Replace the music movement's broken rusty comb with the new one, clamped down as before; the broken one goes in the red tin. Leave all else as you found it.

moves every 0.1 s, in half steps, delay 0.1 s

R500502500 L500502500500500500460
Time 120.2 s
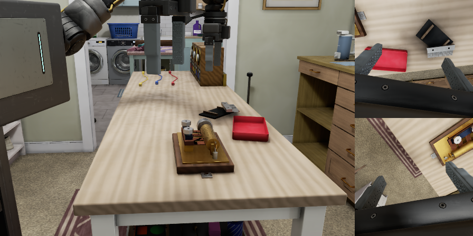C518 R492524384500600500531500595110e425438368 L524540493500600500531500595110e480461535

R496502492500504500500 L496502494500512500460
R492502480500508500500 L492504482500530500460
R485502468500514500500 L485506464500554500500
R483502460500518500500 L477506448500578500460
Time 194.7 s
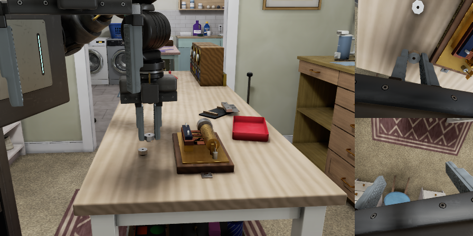C518 R470524335500600500589500545110e408448322 L481566406500600501599500511022e488474465

L498562500498546500500e508528488
L500546502500530500500e506520492
L500532502500514500500e504514494
L500524500
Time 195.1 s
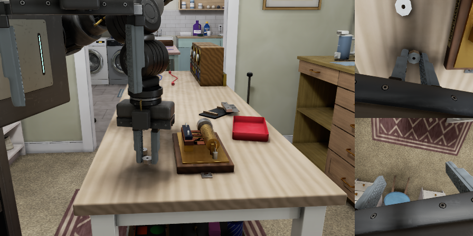C518 R470524335500600500589500545110e408448322 L480578406500600500598500480022e490480461

hold
L502506502
hold
hold
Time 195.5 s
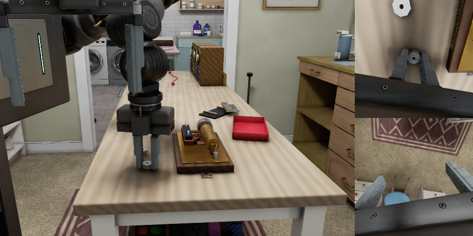C518 R470524335500600500589500545110e408448322 L480580406500600500598500480022e490482460

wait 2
L500504500500500500540
L500504500500500500540
L500504500500500500540
L500504500500500500540
L502502500500500500540
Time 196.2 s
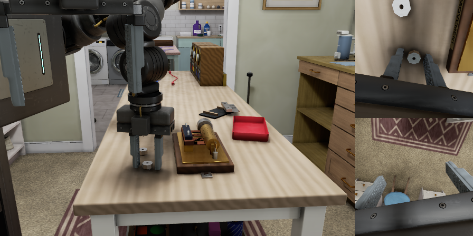C518 R470524335500600500589500545110e408448322 L480580406500600500598500480045e490482460

L502500502500500500540
L500502502500500500530
hold
L500502500
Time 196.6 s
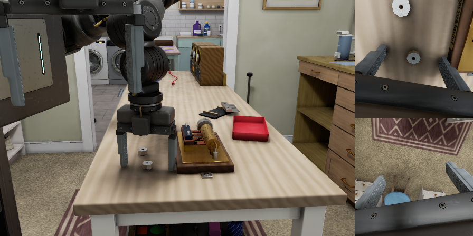C518 R470524335500600500589500545110e408448322 L480580406500600500598500480096e490482460

hold
L500494500500502500500
L500480502500504500500
L502458502500516500500
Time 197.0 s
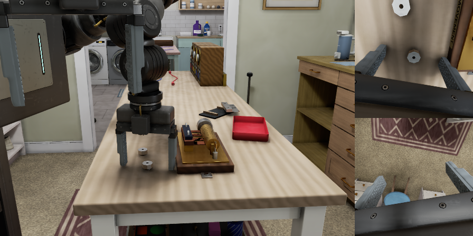C518 R470524335500600500589500545110e408448322 L480579406500600500598500479096e490482460

L502434502500538500500
L510420510498562500500
L527418525498582500500e473424545
L547434543500588500500e477432552
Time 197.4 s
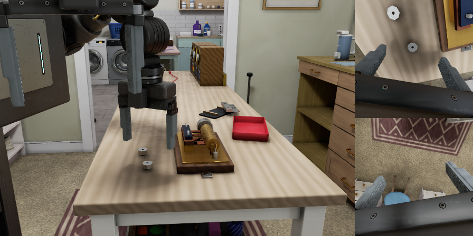C518 R470524335500600500589500545110e408448322 L481567407500600500589500455096e487472464

L567462557500586500500e491454558
L575490564500584500500
L573512563500580500500
L559526551500570500500
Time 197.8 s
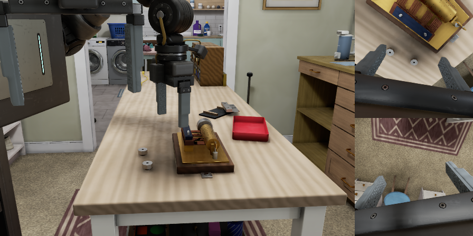C518 R470524335500600500589500545110e408448322 L495558419500600500539500408096e485463476

L537540531500552500500
L516544514500530500500
L504540504500512498500
L500528502
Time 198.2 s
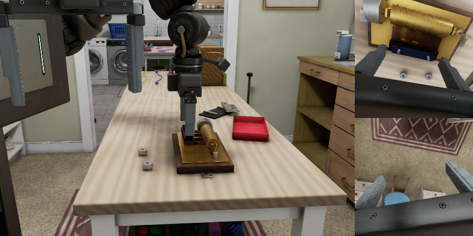C518 R470524335500600500589500545110e408448322 L502565425499600500507500400096e489466480

L500514500500500500500
L500504500
hold
hold
L500502500500500500479
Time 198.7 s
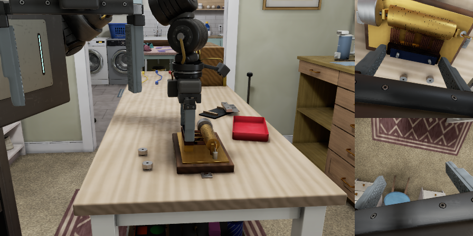C518 R470524335500600500589500545110e408448322 L502567425500600500507500400096e490468480

hold
hold
hold
hold
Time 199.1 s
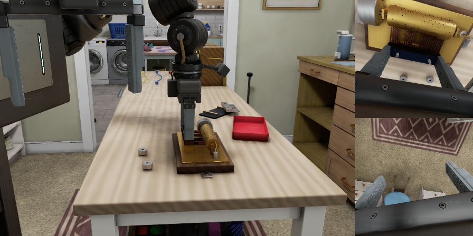C518 R470524335500600500589500545110e408448322 L502567425500600500507500400081e490468479

hold
L500502502500500500493
L500502502500500500504
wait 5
L502488500
L500470502e482472504
L492458504
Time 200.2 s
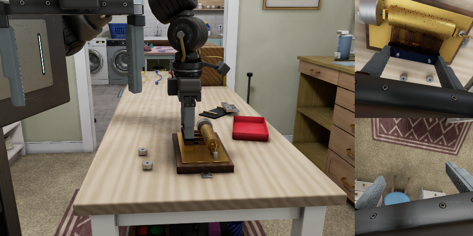C518 R470524335500600500589500545110e408448322 L502565425500600500507500400081e490467480

L480456508
L452470521
L431496533
L435538531
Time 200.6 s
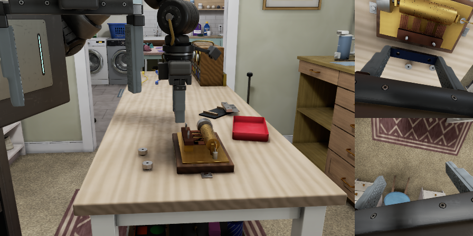C518 R470524335500600500589500545110e408448322 L495558428500600500507500400081e486460483

L454572521e518526494
L478584510
L494578504
L498558502
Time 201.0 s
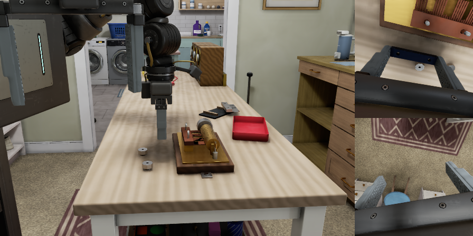C518 R470524335500600500589500545110e408448322 L487572432500600500507500400081e489465484

L500540502
L500528500
L500522500
L500514500
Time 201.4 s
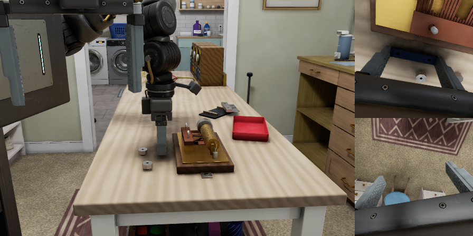C518 R470524335500600500589500545110e408448322 L486580432500600500507500400081e493472481

hold
hold
L500504502500500500529
hold
hold
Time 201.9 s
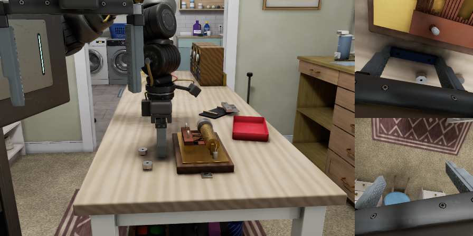C518 R470524335500600500589500545110e408448322 L486581432500600500507500400081e493473481

hold
hold
hold
L500498500
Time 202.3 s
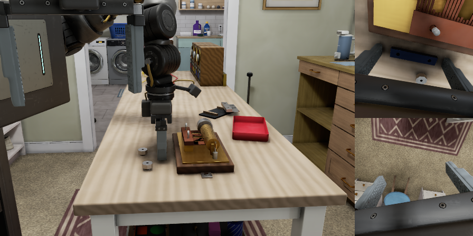C518 R470524335500600500589500545110e408448322 L486581432500600500507500400110e493474481

L500486500
L502472500
L502450500e476454514
L502432500
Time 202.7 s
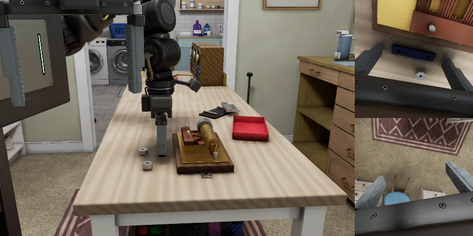C518 R470524335500600500589500545110e408448322 L487576432500600500507500400110e492471482

L510418496
L526418489
L552444479
L571478471
